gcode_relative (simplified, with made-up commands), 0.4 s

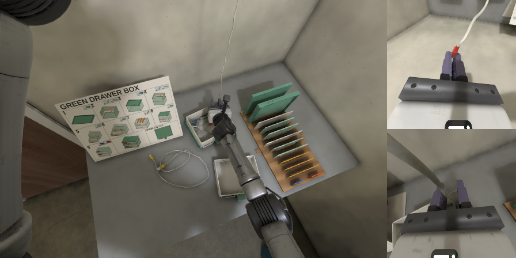R 675 51 101, 87 38 -31, 40 -92 0, 24. L 691 66 679, 34 -20 -92, -41 85 -34, 5. Base. Head 17 66. Camera 217 18 803, 39 12 -91, 30 -95 0

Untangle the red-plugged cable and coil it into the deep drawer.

T1 G91 G1 X-19.5 Y-11.4 Z9.9 A0.0 B0.0 C0.0 S73.5
T2 G91 G1 X0.0 Y0.0 Z0.0 A0.0 B0.0 C0.0 S0.0
